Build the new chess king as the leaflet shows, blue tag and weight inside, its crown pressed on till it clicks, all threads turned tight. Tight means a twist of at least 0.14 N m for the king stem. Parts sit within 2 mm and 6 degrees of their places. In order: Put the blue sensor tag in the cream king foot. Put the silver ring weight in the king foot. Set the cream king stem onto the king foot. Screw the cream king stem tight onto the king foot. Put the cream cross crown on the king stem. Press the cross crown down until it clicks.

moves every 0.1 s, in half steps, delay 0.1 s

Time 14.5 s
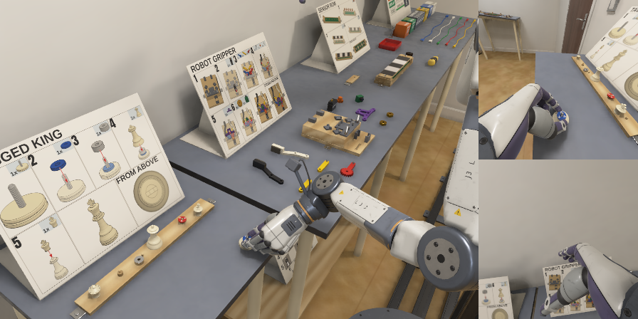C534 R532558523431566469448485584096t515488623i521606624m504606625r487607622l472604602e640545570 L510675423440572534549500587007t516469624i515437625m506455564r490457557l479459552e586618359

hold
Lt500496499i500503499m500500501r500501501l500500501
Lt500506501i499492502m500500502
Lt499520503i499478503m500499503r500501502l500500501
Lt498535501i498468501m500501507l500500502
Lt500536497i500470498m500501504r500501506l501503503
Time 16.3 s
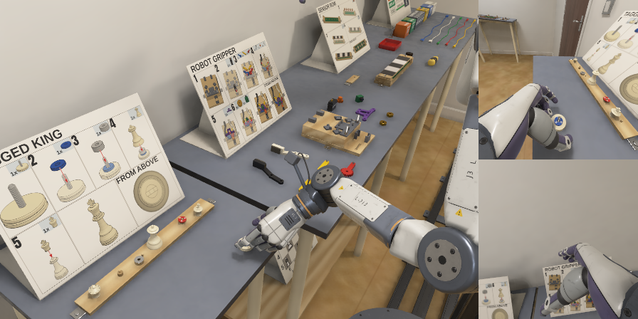C534 R532557523431566469448485584096t515488623i521606624m504606625r487607622l472604602e640545570 L506669422443574535555502583043t515494621i515416618m506456574r490460566l479461560e583615355

L444496484481534494500t501490486i501510490e439464465
L442500487481534492500t501489489i501508497
L444500486481534492500t501491496i501505500
L444498486479534492500t500498499i501504499
L446500486479534494500t500494498i501508497m500500498r500499498l500499498
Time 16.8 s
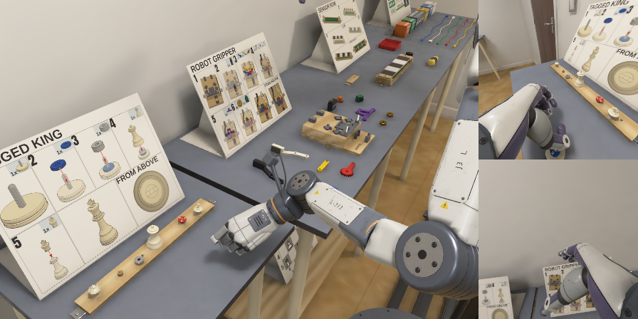C534 R532558523431566469448485584096t515488623i521606624m504606625r487607622l472604602e640545570 L493669419459583536577511563021t517479607i517429608m506456574r490460566l479461560e569606348

L444500486481534494500t500498500i500501500m500501500r499500500l500499500
L444500486481534492500t500498500m500500501r500500501
L444498484481534492500i499496502m500500501l500500501
L444498486481534492500
L446500486481532492500
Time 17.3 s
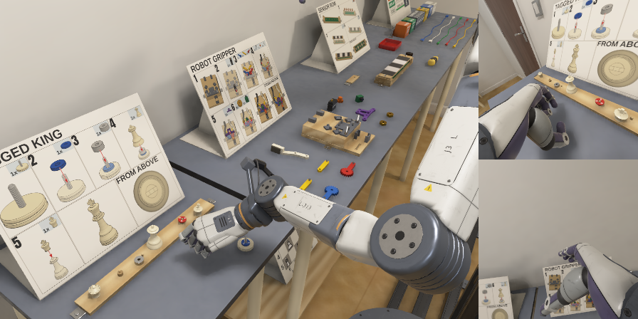C534 R532558523431566469448485584096t515488623i521606624m504606625r487607622l472604602e640545570 L480670415474591532592514535018t517477607i517430608m506457574r490460566l479461560e557597345

L444498488481532494500
L444498488479534494500
L444500488479534492500
L444500486481534492500e449460514
L444500486481534492500
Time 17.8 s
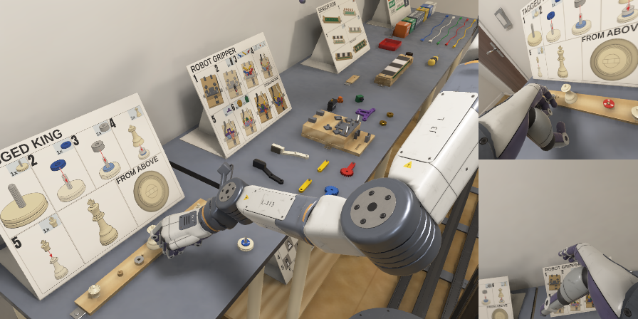C534 R532558523431566469448485584096t515488623i521606624m504606625r487607622l472604602e640545570 L466670412488597521599512505018t517477607i517430608m506457574r490460566l479461560e545588347

L446498486481534494500
L446500490481534494500
L446500488481532494500
L446500490481532492500
L455500491483528494500
